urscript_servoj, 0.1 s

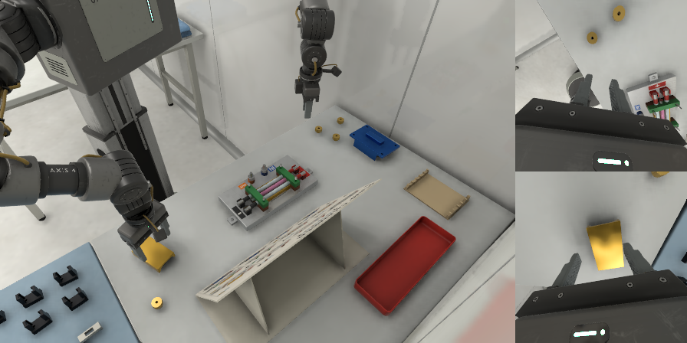R joints 84 45 -124 116 -57 -20 -24, 393 -318 50, 0 0 -100, 1 -100 0, 77. L joints 91 38 -113 97 -68 -2 2, 520 298 124, 0 0 -100, 55 -84 0, 32. Torso joints 881. Base. Camera 873 -543 797, -38 57 -73, 85 53 -2
servoj([1.4717, 0.7919, -2.1589, 2.0321, -0.9884, -0.3412, -0.4187]) # right
rq_move(76) # right
servoj([1.5796, 0.6615, -1.9639, 1.6916, -1.1819, -0.0377, 0.0298]) # left
rq_move(180) # left
set_torso([0.881])
set_base([0.000, 0.000, 0.0000])

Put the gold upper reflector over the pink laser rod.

servoj([1.4636, 0.7910, -2.1592, 2.0230, -0.9821, -0.3428, -0.4263]) # right
servoj([1.5796, 0.6607, -1.9639, 1.6927, -1.1824, -0.0383, 0.0315]) # left
set_base([0.000, 0.000, -0.0001])
